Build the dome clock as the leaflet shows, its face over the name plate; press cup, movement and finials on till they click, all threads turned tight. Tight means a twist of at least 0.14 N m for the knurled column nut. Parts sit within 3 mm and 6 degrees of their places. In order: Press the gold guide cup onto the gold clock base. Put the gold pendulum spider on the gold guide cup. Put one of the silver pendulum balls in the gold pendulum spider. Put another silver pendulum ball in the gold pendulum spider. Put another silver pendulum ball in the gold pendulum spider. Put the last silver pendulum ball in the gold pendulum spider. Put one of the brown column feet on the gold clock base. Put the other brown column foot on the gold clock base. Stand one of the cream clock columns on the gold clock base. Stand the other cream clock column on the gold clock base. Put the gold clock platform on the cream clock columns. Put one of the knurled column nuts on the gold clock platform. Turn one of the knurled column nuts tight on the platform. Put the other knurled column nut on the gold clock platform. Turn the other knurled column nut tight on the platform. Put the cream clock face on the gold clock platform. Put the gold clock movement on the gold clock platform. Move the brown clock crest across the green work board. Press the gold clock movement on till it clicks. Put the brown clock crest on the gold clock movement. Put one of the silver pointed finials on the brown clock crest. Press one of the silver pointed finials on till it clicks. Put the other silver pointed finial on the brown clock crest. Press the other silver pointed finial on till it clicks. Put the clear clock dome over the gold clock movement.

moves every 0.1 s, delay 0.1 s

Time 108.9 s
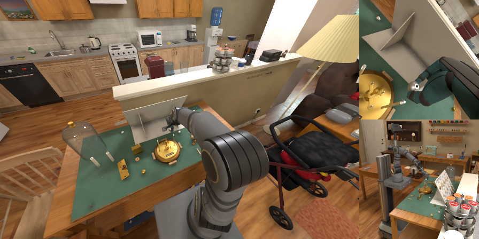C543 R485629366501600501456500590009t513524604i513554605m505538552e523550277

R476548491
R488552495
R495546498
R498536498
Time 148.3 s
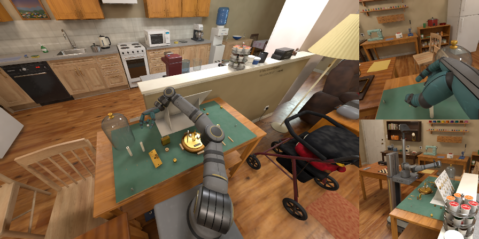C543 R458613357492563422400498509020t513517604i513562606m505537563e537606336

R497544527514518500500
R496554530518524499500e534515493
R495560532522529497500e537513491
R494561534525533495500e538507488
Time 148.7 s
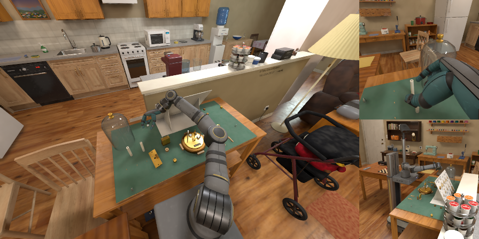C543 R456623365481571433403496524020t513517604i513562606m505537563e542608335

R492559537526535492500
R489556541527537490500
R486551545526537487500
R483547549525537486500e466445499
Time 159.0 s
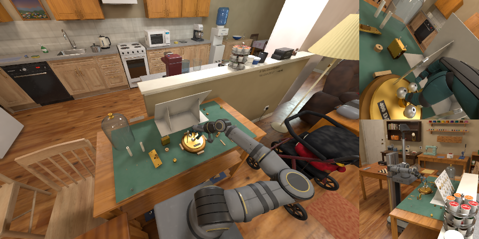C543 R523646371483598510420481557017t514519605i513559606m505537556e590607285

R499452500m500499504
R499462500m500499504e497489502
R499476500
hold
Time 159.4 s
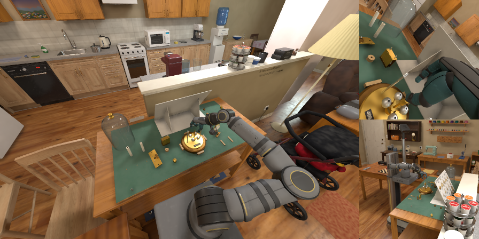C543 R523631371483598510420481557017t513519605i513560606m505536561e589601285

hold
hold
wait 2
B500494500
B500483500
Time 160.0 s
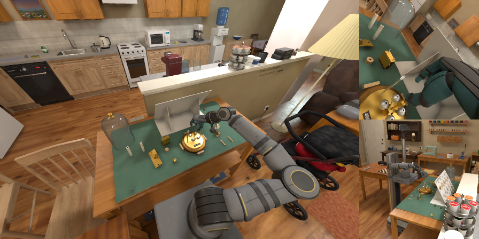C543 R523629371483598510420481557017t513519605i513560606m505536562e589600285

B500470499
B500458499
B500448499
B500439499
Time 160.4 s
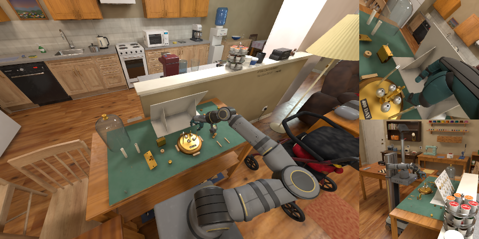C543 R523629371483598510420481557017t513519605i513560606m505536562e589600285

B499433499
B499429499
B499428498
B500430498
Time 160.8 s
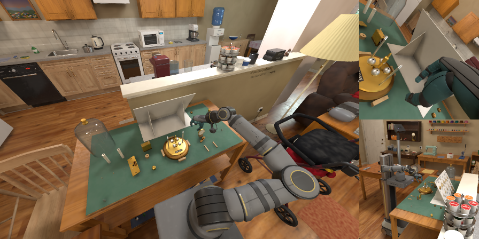C543 R523629371483598510420481557017t513519605i513560606m505536562e589600285

B500434499
B500440499
B500448499
B500458499
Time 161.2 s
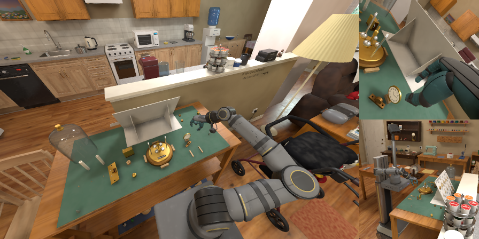C543 R523629371483598510420480557017t513519605i513560606m505536562e588600285

B500470500
B500483500
hold
hold
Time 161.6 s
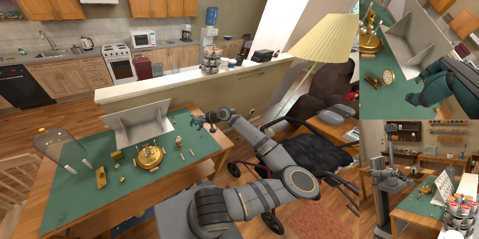C543 R523629371483598510420480557017t513519605i513560606m505536562e588600285

hold
hold
hold
R495503509498503501500t500498500i500502500
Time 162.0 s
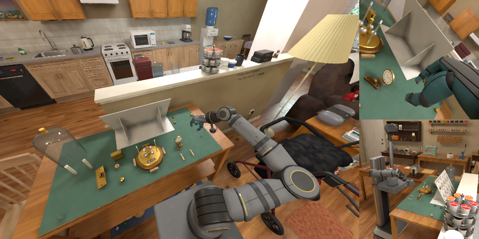C543 R523629371483598510420481557017t513519605i513560606m505536562e589600285

R489506518496506502500
R481512534493513504500
R474517547489520506500
R469521557486527510500
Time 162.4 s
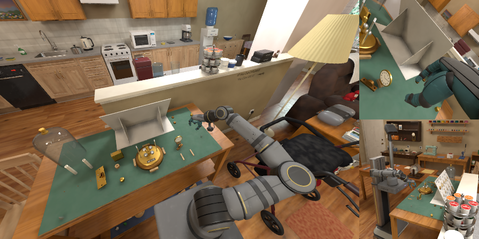C543 R521631375482598507423481561019t513517605i513562606m505537562e587598289

R467523561484533513500e468481551
R467523561484536516500e466484547
R469522559485538518500e463486544
R470521556487538519500e461485539
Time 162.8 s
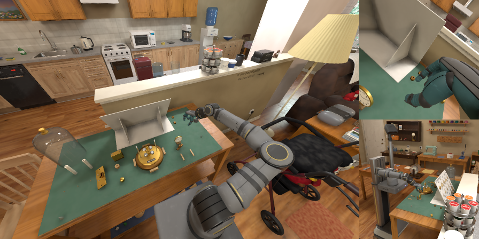C543 R511638392471596498448486584020t513517605i513562606m505537562e579593305

R471521555489539521500e457485537
R470522554492539522500
R470524554494539523500
R470526553497537523500
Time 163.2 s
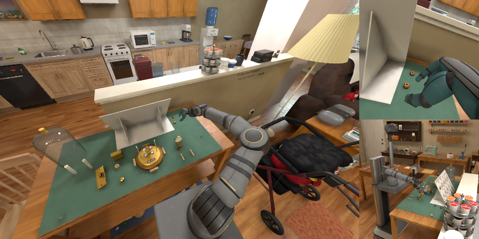C543 R501644410451587501488493599020t513517605i513562606m505537562e566589317

R471527552499535522500
R473529550502532520500
R474532549504529518500
R479530541505523513500
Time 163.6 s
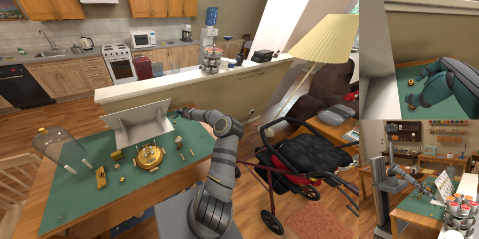C543 R491654426435574519527500596020t513517605i513562606m505537562e542584327

R484527530505515508500
R491521517503508504500
hold
hold
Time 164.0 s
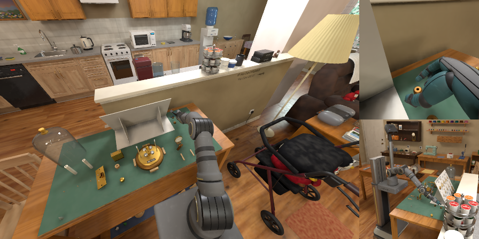C543 R485663437432565534545500589020t513517605i513562606m505537562e521591333

R500502501
hold
hold
hold
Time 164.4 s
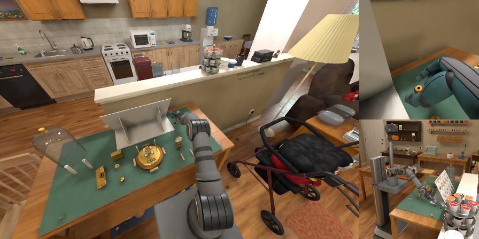C543 R485665438432564535546500589020t513517605i513562606m505537562e520593333

hold
R501500499
R502500499
hold
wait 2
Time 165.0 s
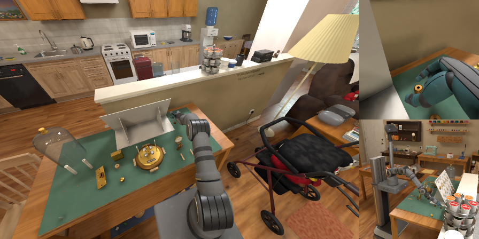C543 R485665437432564536547500588020t513517605i513562606m505537562e520593333

R502504504
R504509508
R506515511
R507518511t500502500i500498500
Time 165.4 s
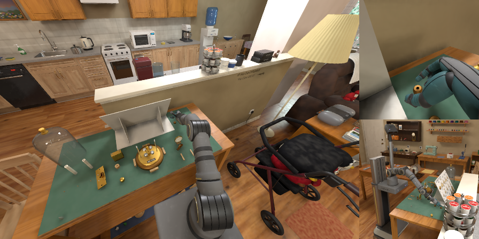C543 R486666439432564535546500589020t513517605i513562606m505537562e520594334

R506517508t500506499i500494499
R503514505t500504500i500496500
Rt500505500i500494500
Rt500504500i500495500
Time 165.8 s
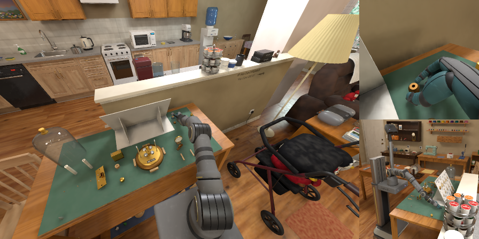C543 R487671441432564535547500589013t513521605i513558606m505537562e523601336

Rt500504500i500494500
Rt499505500
Rt499504499i500495499
Rt500508498i501492497m500500498
Rt500508497i501491497m500500497
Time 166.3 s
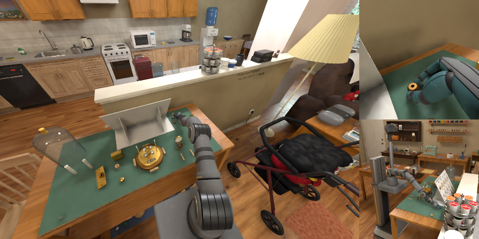C543 R487672441432564536547500589010t513523605i513554606m505537562e523602336

R500500499t500510497i501489497
R500493499m500500497
R500483497
R498468489500496500500t500508498i501491497m500500497
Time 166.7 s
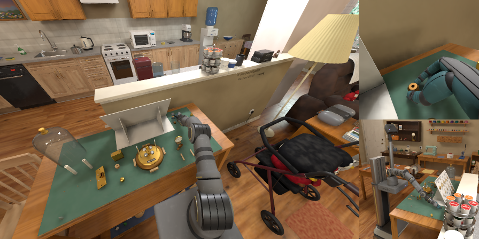C543 R487672441432564536547500589009t513524604i513553606m506537559e522602336

R496456479500491500500t500506499i501494499
R493451466500485500500m500500498
R490452456500480500500
R487455450500476500500t501507499i501493498
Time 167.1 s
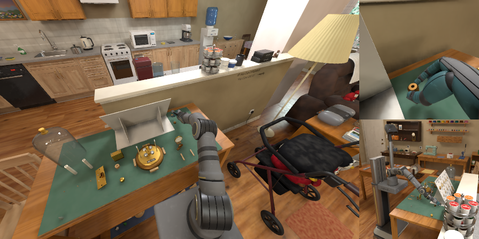C543 R486661436430564531541500591009t513523605i513554606m506537556e528592333

R485456448500473500500t501509498i501491497e591513479
R485455447501471500500e591536479
R487453446502469501500t501511497i501490497m500501499e579548479
R488456443502467501500t501510497m500501498e562551480
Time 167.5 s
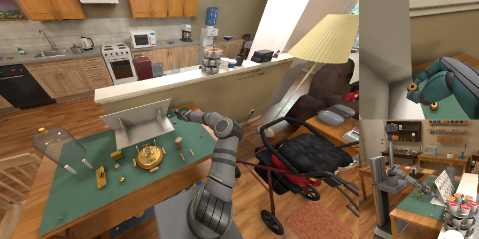C543 R481650420425565511516502599009t513523605i513553606m506537556e551590327

R488461440501466502500e544546483
R486467437501465502500m500500498e530540487
R484473436500466502500e520533490
R483480434500466501500e514530493
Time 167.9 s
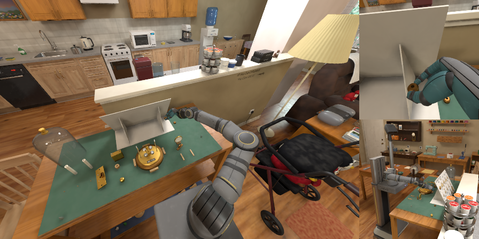C543 R477638401425565487483500598009t513524605i513553606m506538554e568603321

R482486433500468501500
R483491432500469501500
R482495431499472501500
R483498434499475500500
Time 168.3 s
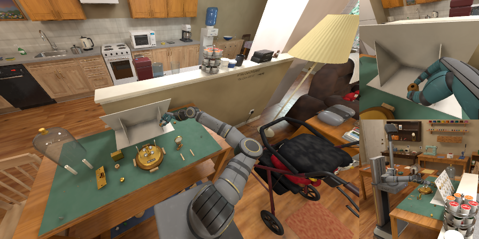C543 R472633380434565463451500587009t513524604i513553606m506538553e572611319

R484499438499479500500e505510496
R487501451500485500500
R491503465500490500500
R495504481
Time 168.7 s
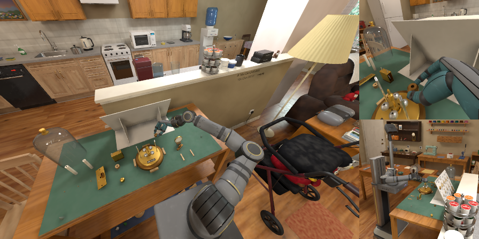C543 R467633360444565448431500573009t513524604i513553606m506538553e573614318

Rt501507499i501493498
Rt501505499i501495499m500500502
Rt501506499m500500503
R500499500
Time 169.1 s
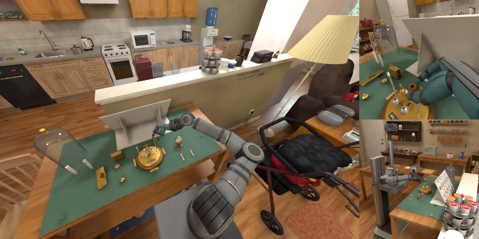C543 R466634355447565446428500570009t513523605i513553606m506538553e574615317

Rm500499502
hold
hold
R499501501499500501500
R499502502498500502500
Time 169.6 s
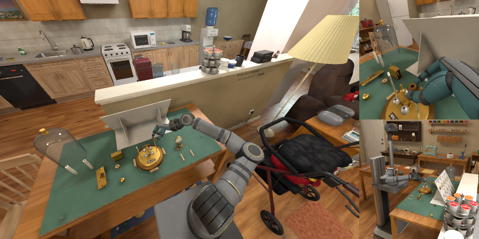C543 R466634355447565445428500570009t513524605i513554606m506537556e574615317

R499503502
R499503502498500501500
R500503501
R500503501
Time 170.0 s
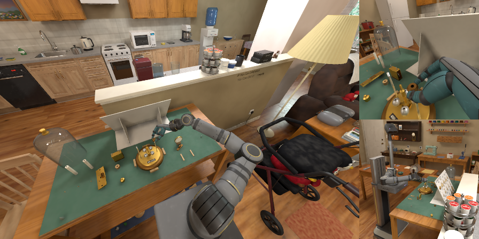C543 R466635355446563444428500570009t513524605i513554606m506536556e574616317

R500503500
R500503500
R500504500
R500504500
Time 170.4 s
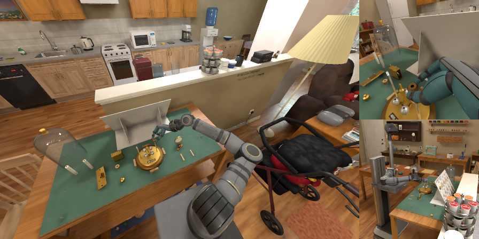C543 R466636355446563444428500570009t513524605i513554606m506536556e573617317

hold
hold
hold
R500509501
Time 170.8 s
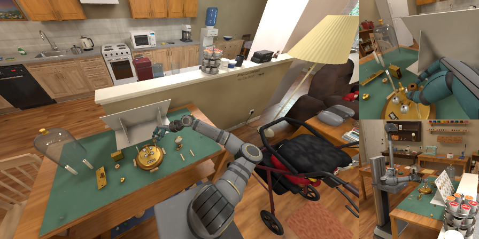C543 R466637355446563444428500570009t513524605i513554606m506536556e573617317

R500519501
R500529501
R500533500
R500535500e500517498
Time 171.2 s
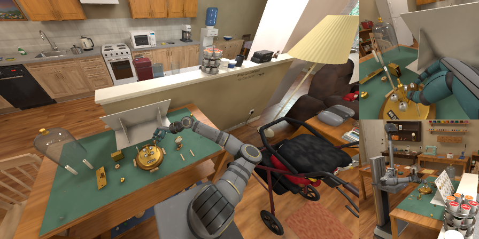C543 R466641355446562444428500570009t513524605i513553606m506536556e573619317

R499536500e499519498
R500537500e498520498
R499536500e498519498
R500535500
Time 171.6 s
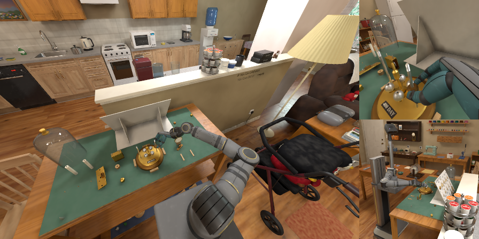C543 R466652355446562444428500570009t513524605i513553606m506536556e573624317

R500532500
R500525500
R500517500t501504499i501495499m500500501
R500510500t500501500i500498500m500500501
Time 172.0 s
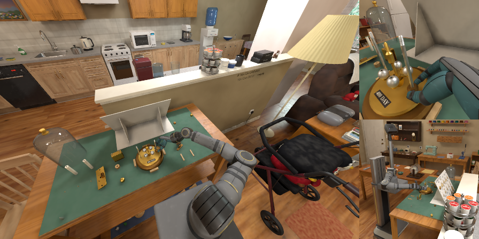C543 R466662355446562444428500570009t513524605i513553606m506536556e573629316

R500504500500501500500t500499500i500501500m500500499
Rt500499500i500501500m500500499
Rt500498500i500502500
Rt500497500i500503500
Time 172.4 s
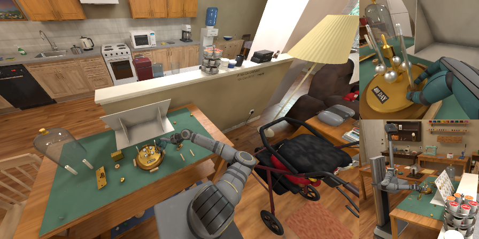C543 R466665355445562444429500570011t513522605i513555606m506536556e572630316

Rt500494500i500507500m500500501
Ri500506499m500500502
Ri499505499m499500505
R500498501t499500499i499501499
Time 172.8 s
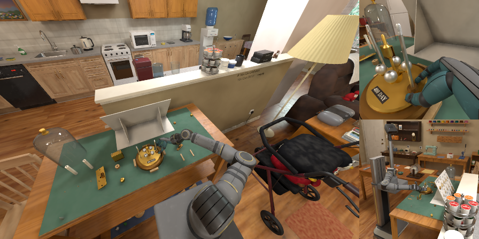C543 R466665355445562444429500570018t513518605i513560606m506536557e573630316

R500492501i499499500m500500504
R500483501t499502500i500498500
R499471500t500505500i501497500
R499463500t501509499i501493499m500500498e503484501
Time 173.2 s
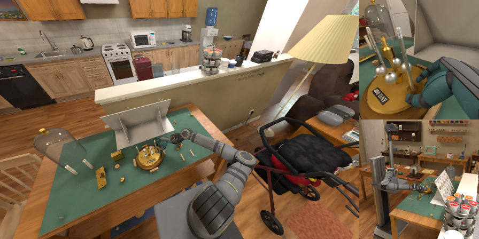C543 R466663355445562444429500570018t512518604i512561605m505536562e573629316

R500463500t500501500i500498500m500501500
R500469500t500498500i500501500
R500480500
hold
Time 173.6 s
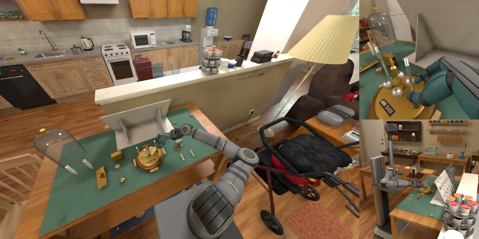C543 R466653355445563444429500570013t513522604i513557605m506537561e573624316

hold
hold
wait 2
Re501501500
R500499500
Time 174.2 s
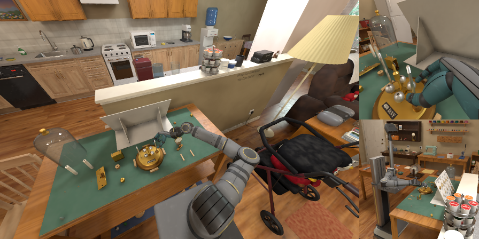C543 R466650355445562444429500570016t513520604i513559605m506537562e574623317

Re501507500
Re501510500
Re500514501
Re501514501
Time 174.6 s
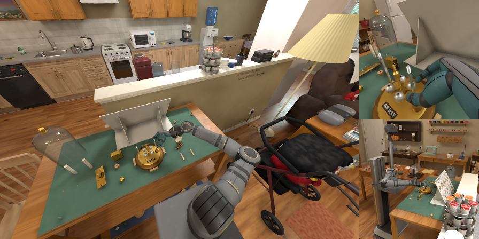C543 R466647355445563444429500570016t513520604i513559605m506537562e574622317

R500500501e500514501
Re500512501
R500500501
hold
